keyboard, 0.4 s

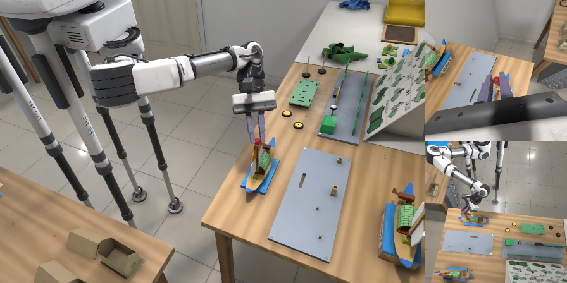R 78 534 572, 5 71 -70, -100 0 -7, 15. Base. Camera 744, -5 68 73, 100 8 0

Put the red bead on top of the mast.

> d1 f2 w10 x15
